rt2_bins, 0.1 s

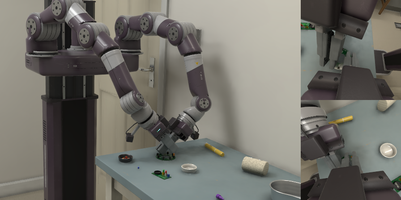R 529 109 42, 15 66 -74, 97 -23 -1, 11. L 478 96 20, -5 -72 -69, -100 7 0, 5. Camera 1624 -691 493, -82 53 -21, 53 85 4

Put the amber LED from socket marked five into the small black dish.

0 129 129 125 128 128 128 226 128 128 128 128 128 128 255
